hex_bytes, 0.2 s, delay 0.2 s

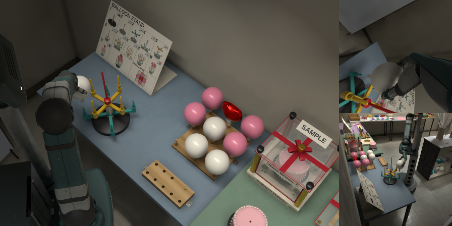R -371 1303 1063, 36 87 34, -69 0 72, 81, tips 15 0 125, 21 97 127, 3 95 126. Base. Camera 1597, 1 82 58, 100 -1 0

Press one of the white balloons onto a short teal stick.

8337FD84C80080080048B800800800800800800800800800800800800
